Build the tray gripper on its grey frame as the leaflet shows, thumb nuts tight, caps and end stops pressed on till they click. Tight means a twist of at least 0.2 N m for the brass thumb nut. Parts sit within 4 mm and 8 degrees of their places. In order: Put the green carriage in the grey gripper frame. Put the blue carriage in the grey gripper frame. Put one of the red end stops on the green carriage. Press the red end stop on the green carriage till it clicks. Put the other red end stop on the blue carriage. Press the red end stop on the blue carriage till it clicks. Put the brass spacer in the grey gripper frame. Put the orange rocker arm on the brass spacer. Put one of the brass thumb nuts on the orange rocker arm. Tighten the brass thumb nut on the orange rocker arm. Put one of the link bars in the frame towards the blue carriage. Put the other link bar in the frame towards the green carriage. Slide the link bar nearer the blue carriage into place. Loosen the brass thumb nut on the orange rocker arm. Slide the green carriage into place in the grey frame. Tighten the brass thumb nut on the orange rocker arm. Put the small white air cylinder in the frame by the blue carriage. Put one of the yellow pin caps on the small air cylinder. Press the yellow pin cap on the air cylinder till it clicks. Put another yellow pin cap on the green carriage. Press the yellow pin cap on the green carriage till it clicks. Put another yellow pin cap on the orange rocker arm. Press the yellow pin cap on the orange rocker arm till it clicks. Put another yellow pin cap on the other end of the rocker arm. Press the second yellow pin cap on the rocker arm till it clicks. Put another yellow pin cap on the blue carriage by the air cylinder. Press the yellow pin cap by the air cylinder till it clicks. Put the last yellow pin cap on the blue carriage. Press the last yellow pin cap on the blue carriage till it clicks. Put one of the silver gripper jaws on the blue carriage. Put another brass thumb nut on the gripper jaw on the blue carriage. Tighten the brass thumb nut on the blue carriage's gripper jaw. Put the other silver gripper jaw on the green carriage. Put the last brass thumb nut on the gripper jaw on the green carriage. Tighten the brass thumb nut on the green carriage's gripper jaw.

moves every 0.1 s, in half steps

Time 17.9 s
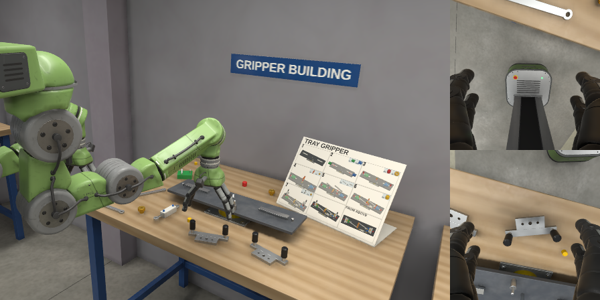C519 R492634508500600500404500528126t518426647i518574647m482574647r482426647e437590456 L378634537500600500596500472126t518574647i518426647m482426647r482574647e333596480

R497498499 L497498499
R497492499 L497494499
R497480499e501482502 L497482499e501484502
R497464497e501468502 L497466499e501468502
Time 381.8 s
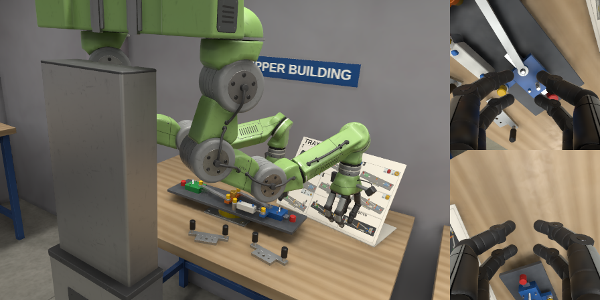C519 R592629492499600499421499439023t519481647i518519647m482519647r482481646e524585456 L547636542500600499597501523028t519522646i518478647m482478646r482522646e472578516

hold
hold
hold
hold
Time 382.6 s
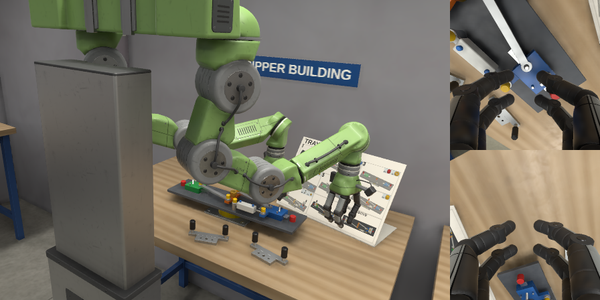C519 R591628491500600500420500439023t519481647i518519647m482519647r482481646e524585456 L546635541500600500597500523028t519522646i518478647m482478646r482522646e472578516

L450498525500494500500
L429500543500490500500
L415500551500488500500
L405502553500488500500
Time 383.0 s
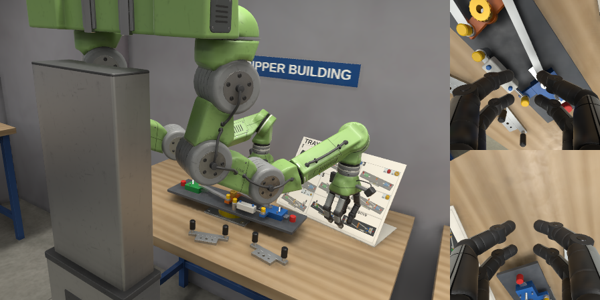C519 R591628491500600500420500439023t519481647i518519647m482519647r482481646e524585456 L532635549501600500595499530028t519522646i518478647m482478646r482522646e461583517

L404500551501488502500
L404498551499486503500
L404498551499486503500
L403500554501486502500
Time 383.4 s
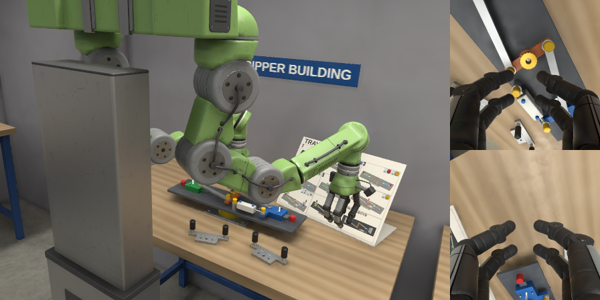C519 R591628490500600500420500439023t519481647i518519647m482519647r482481646e524585456 L512635560501600500592499539028t519522646i518478647m482478646r482522646e448587518

L403500554501486502500
R498498501 L405500553501488502500
L403500554501488502500
L403500554501486502500
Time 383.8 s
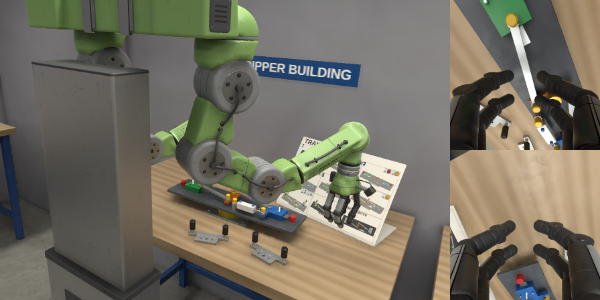C519 R591628491500600500420500439023t519481647i518519647m482519647r482481646e524585456 L492635572501600500588499548028t519522646i518478647m482478646r482522646e438588518

L405500553501486502500
L405500553501488502500
L404500551501488502500
L405500553501486502500
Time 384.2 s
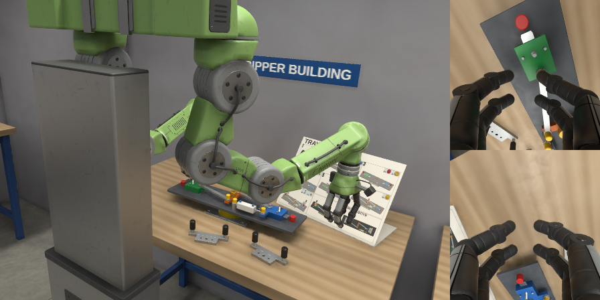C519 R591628491500600500420500439023t519481647i518519647m482519647r482481646e524585456 L471635583501600500583499556028t519522646i518478647m482478646r482522646e431588519

L405500553501486502500
L404500551501488502500
L404500551501488502500
L405498553501486502500
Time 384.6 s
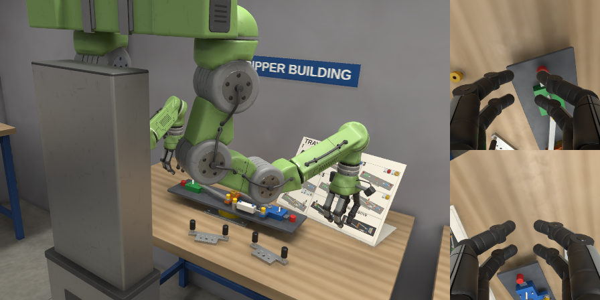C519 R591628491500600500420500439023t519481647i518519647m482519647r482481646e524585456 L451635595501600500577500564028t519522646i518478647m482478646r482522646e427587523

L405498553501486502500
L406498550500486500500
L406500550500488500500
L404500551501488502500
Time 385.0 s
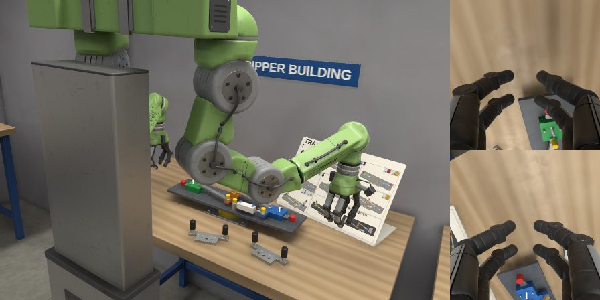C519 R591628491500600500420500439023t519481647i518519647m482519647r482481646e524585456 L431635606501600499570500572028t519522646i518478647m482478646r482522646e422585531

L407500552503486501500
L407504552503486501500
L408512550501486502500
L412526548501488502500
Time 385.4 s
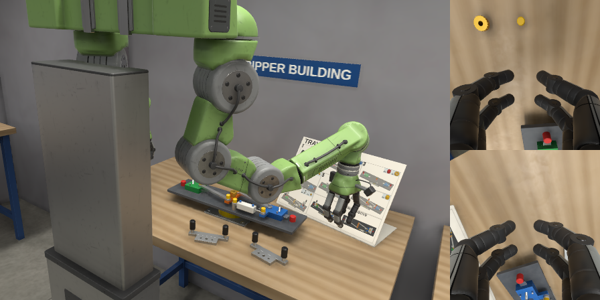C519 R590628491500600500420500439023t519481647i518519647m482519647r482481646e524585456 L411637618501600499562500578028t519522646i518478647m482478646r482522646e415582542

L419540545503488501500
L439560535503488501500
L461574521503488501500
L483566507503492501500
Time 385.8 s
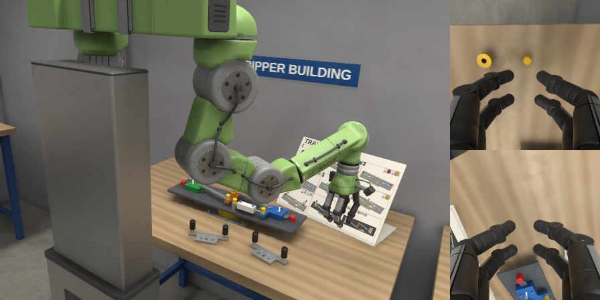C519 R590628491500600500420500439023t519481647i518519647m482519647r482481646e524585456 L397649626501600498555501583028t519522646i518478647m482478646r482522646e409582550

L498546501503496503500
L503522497
L503506497
L503500497502500499500
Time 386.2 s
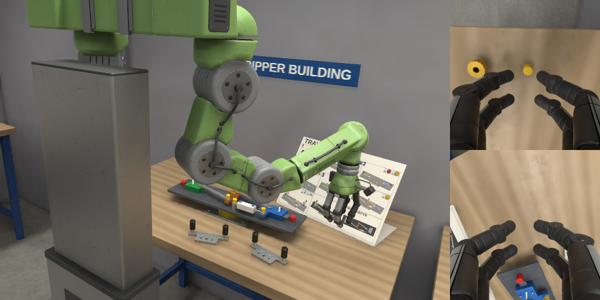C519 R590628491500600500420500439023t519481647i518519647m482519647r482481646e524585456 L396656626500600499554501584028t519522646i518478647m482478646r482522646e409584550

hold
L502502499
L504520500
L509536501
